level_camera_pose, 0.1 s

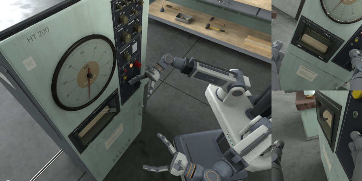R 24 819 659, -69 37 -63, -66 4 75, 126, tips 0 -75 146, 12 74 147, -12 74 147. L 82 791 279, -87 7 49, 42 -43 80, 126, tips 0 75 145, 12 -74 147, -12 -74 147. Camera 1906, 0 79 62, 100 0 0
R506705415431537437434504575126t500500500i500500500m500500500 L521698320413507549542457580126t500500500i500500500m500500500

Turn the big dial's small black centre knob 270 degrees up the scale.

L521697320
